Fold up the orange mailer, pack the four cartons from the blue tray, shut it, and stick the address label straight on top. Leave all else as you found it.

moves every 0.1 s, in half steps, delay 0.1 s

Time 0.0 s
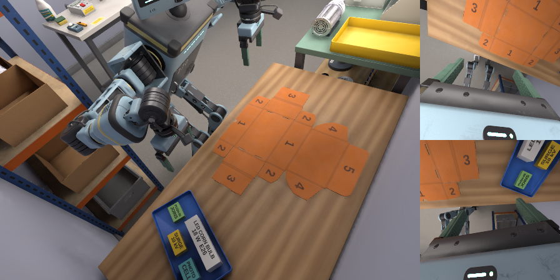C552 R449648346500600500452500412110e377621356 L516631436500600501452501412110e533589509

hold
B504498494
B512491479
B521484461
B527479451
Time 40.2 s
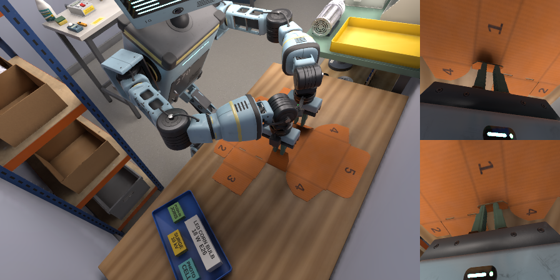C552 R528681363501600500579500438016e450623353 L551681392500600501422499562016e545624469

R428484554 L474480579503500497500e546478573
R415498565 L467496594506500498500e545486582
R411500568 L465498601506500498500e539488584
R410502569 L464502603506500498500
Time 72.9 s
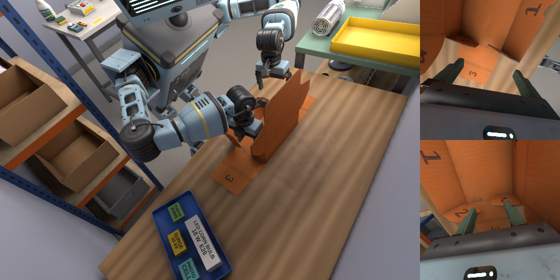C552 R503678370504600498578496437061e428620343 L533669424509599493422511561110e560616499

L489512487500510500500
hold
L501502497500500500500
hold
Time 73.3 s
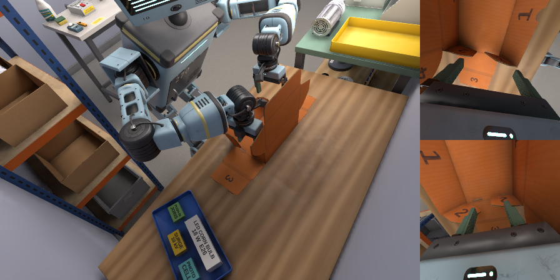C552 R503678370504600498578496437061e428620343 L530671422509599492426512567110e559616495

hold
hold
hold
L503502497
L505504496
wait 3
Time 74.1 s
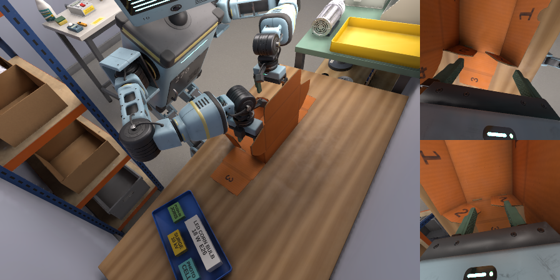C552 R503678370504600498578496437061e428620343 L531671422509599492426512566110e559617495

L506514485
L508526474500498500500
L509526478500496500500
L513516487500494500500
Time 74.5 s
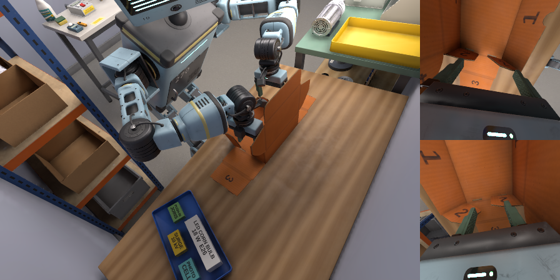C552 R503678370504600498578496437061e428620343 L531674418509599492426512566110e558618493

L519508487500494500500
L525508481500494500484
L527510480499494498500
L526514483499492498472
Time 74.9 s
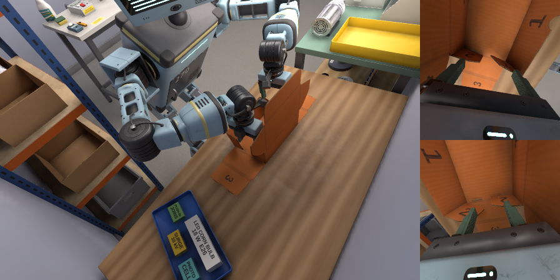C552 R503678370504600498578495437061e428620343 L535674415508599493422511562094e557619491

L523518486499490498500
L519520487502492499490
L513524489508496510500
L510526492512498517491
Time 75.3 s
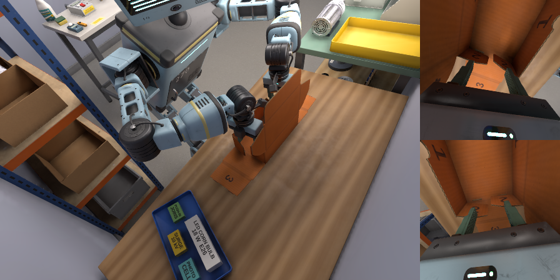C552 R503678370504600498578495437061e428620343 L539676413505600496419506558070e556621489

L507532496508498512500
L507534496
L507534496
hold
